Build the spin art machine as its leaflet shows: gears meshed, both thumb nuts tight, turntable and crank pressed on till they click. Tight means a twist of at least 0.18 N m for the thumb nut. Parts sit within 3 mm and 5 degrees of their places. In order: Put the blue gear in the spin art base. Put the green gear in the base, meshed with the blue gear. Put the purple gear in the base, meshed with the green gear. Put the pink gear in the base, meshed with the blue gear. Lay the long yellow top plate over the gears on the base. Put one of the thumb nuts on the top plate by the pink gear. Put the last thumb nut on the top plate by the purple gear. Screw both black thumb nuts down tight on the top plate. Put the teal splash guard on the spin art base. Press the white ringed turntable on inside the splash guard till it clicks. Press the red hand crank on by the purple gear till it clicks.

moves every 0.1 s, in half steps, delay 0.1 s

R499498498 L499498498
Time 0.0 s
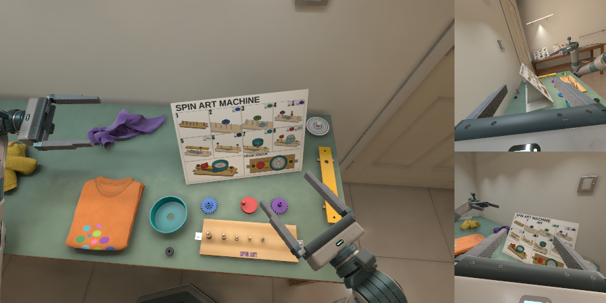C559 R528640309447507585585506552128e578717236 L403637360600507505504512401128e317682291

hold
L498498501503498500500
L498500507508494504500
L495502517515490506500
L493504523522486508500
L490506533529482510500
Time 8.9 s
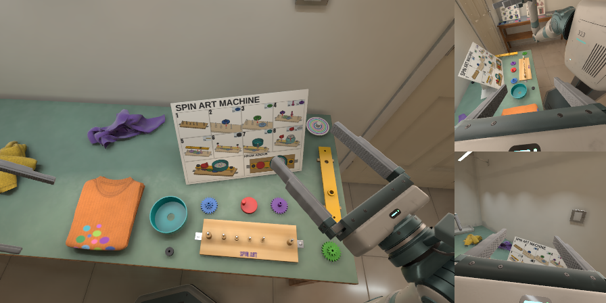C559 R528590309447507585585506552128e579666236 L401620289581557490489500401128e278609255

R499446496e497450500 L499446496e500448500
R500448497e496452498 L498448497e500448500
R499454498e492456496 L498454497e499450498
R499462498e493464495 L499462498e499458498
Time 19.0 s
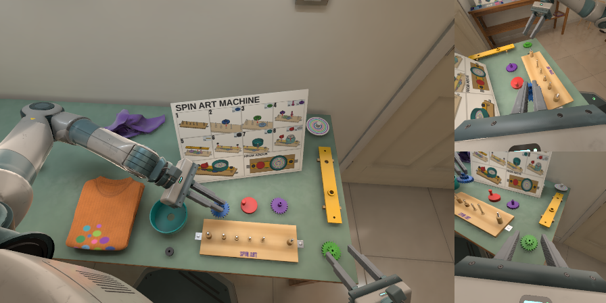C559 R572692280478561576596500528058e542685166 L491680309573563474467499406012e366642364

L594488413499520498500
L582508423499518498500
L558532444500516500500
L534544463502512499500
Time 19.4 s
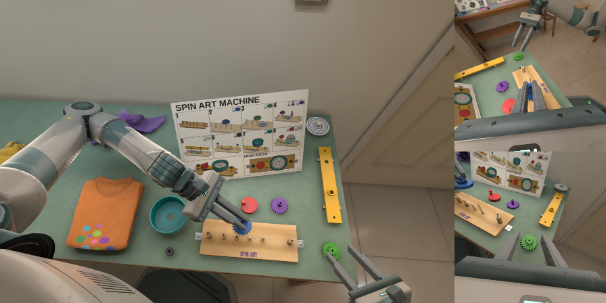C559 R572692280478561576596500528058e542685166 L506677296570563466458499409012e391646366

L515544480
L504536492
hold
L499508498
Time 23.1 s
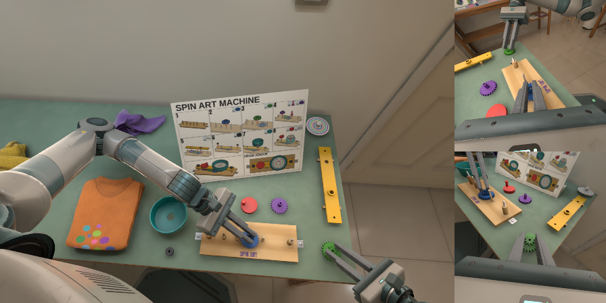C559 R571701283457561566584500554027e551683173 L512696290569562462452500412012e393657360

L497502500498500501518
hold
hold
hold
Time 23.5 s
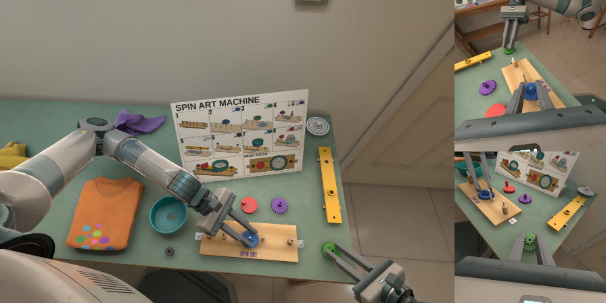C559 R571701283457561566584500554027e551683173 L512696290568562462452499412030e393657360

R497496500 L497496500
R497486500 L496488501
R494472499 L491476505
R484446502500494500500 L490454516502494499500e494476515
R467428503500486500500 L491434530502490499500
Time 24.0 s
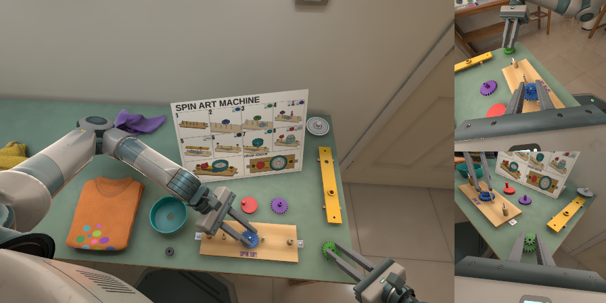C559 R571699283457561566584500554027e552682173 L511694291568562462452499412030e393656361

R432420508500478500500 L499416554502482499500
R399422511500472500500 L509406572499476498500
R373436516500470500500e516502536 L518404590499474498500e492448529
R360446519501468502500e508510545 L521406601499474498500e491442530
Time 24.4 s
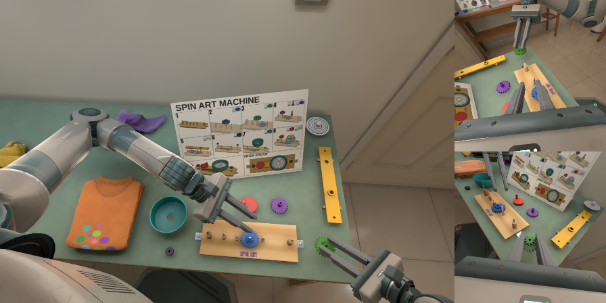C559 R560687285450562561577500564027e557680175 L512681300572562469461499408030e392650364

R352458520501468502500e501518553 L523412609500474497500e489436531
R350464519501468502500e499520560 L521414611500476497500e487436528
R350470519501468502500e495522568 L518420616500476497500e481436525
R348476518500468500500e488524576 L513422617500478497500e477438523
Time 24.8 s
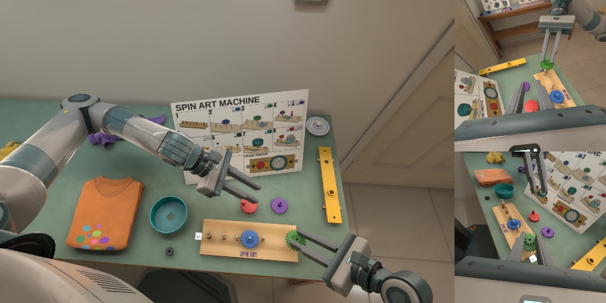C559 R537680288440562551565499576027e558682182 L516667317576561479474499403030e390641369

R348484521500468500500e483528582 L510428619500480497500e475440520
R350494519500468500500e474530587 L507432622500482497500e474442518
R358510518501468502500e466532580 L505436626500484497500e472444517
R376524514501470502500e461532567 L504440627499484498500e474448513
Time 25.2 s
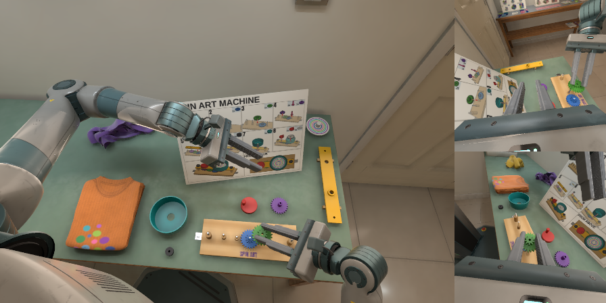C559 R516678291433562541552499585027e555686195 L517657334579561487484500401030e386630373

R411542509501474502500e461528541 L503446620499486498500e480454511
R444554503500480500500 L504452612502488499500e486462508
R474550500 L505460593502490499500e492470506
R489540499 L504468576502492499500e498478504
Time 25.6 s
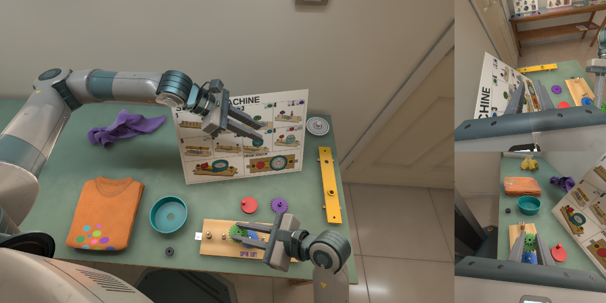C559 R498685293427561530538500593027e549691203 L518647357580560493492499400030e382622374

R496522498 L505476555500492500500e498484504
R499510498 L503484536
L502490519
hold
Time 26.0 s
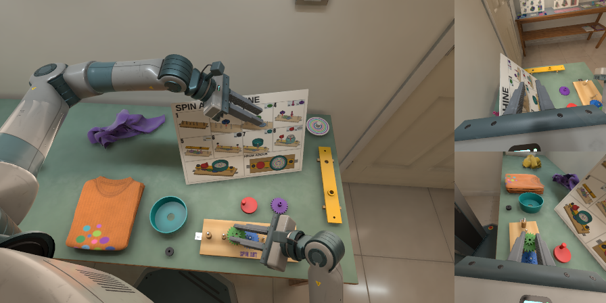C559 R498689293427562529537499593027e547692201 L519644366580560496496499400030e382619375

hold
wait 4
L499498496
hold
hold
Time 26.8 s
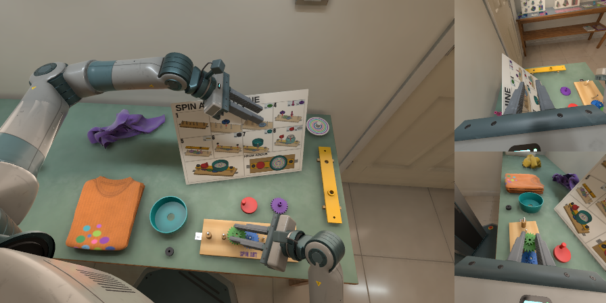C559 R498689293427562529537500593027e547692201 L519644366580560497496499400030e382619375

hold
R500504497
R500508497500498500500
R500512497
R500514497
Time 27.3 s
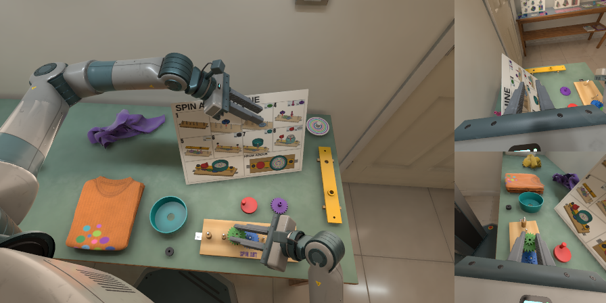C559 R498690293427562529537500593027e547692201 L519644366580560497496499400030e382619375

R499514498
R499512498
hold
hold
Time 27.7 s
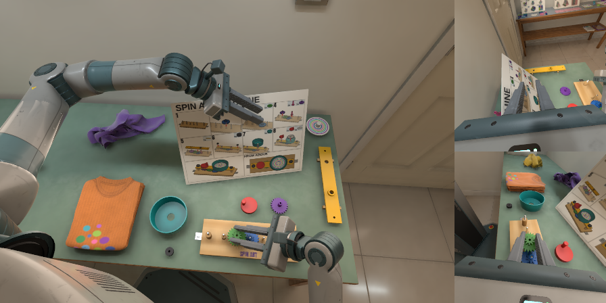C559 R498692293426561528536500593027e547692200 L519644366580560497496499400030e382619375

hold
hold
R500506500
R500512500
R500516500
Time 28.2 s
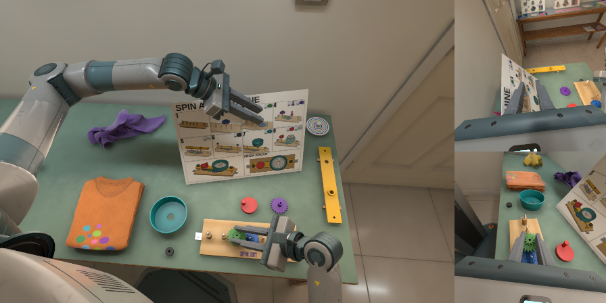C559 R498693293426562528536500593027e546692200 L519644366580560497496499400030e382619375

R500516500
hold
R500506500
hold
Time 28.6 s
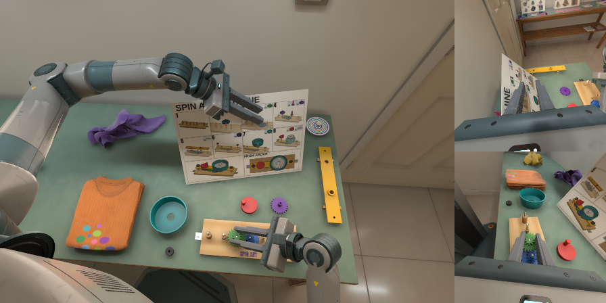C559 R498695293426561528536500593027e546692198 L519644366580560497496499400030e382619375

hold
R500502500500500500518
hold
hold
R498498497
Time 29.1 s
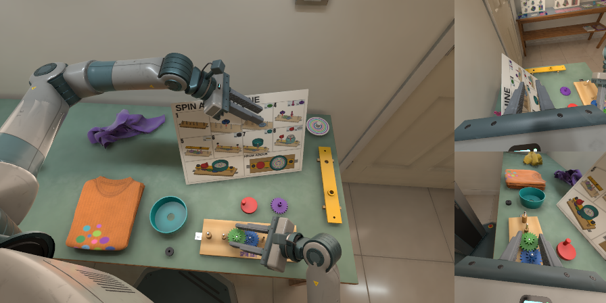C559 R498696293426561528536500593045e545692198 L519644366580560497496499400030e382619375

L499496498502500499500
R502490496 L496486501
R509478495 L490472503500498497500
R523458497502504499500 L482446512500496497500
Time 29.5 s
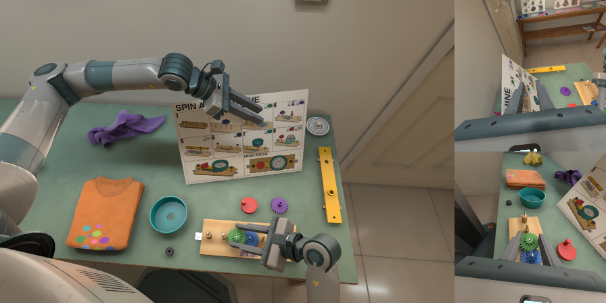C559 R498696293426561528536500593045e545692198 L519643366580560497496500400030e382619375

R540440502502508499503 L471426525499496496503
R565432515500516500500e539478517 L467418552501494494500
R589436529501522502504e543476519 L465426579501494494500
R608450547500526503500e540476522 L466448606499492496500
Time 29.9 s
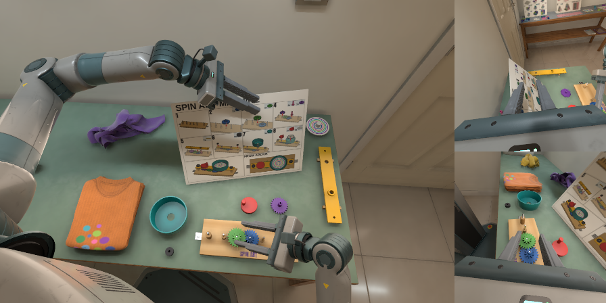C559 R504688293428562531539499592048e550690199 L516633370582558499499500400033e378614376

R619466557501528502505e537476521 L473472621499492496500
R621482565501530502500e531480524 L478498630499490496500
R619496569501532502500e524486524 L484524628502488496500
R607514571501532502500e511494524 L488552614502488496503
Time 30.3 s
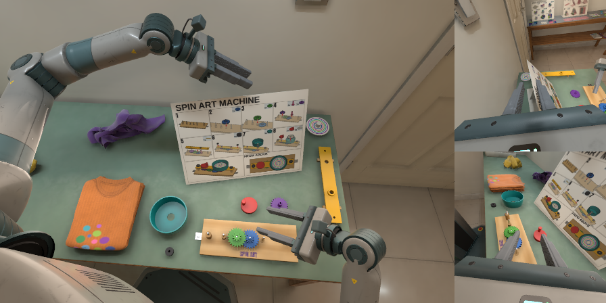C559 R522681302432561542553500585057e557686203 L511627388583556502503499400033e374611375

R589528567501530502500 L492572596502488496500
R557542557501524502500 L493582569500488497500
R531550542502518499500 L496576547502490496500
R510544528 L495558527500492497500
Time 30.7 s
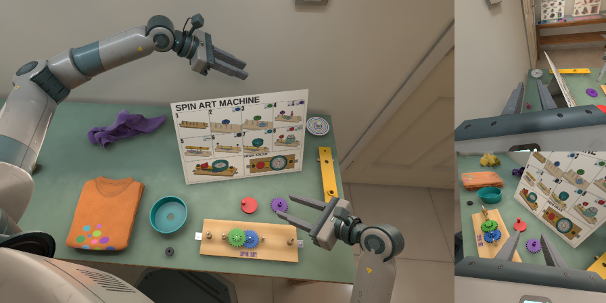C559 R536684312438560552565501576057e558685206 L510636404584554506508499400036e374617374

R500532516 L497542515502494499500
R498518507500504500500 L498522507
R497508502500502500500
R499502498
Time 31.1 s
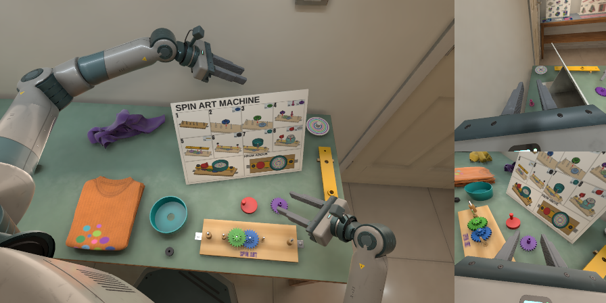C559 R539691317442560555569500573057e555687206 L509645409584553510512499401036e373621373

hold
hold
R497504500
R495512504500500500496
R491524507
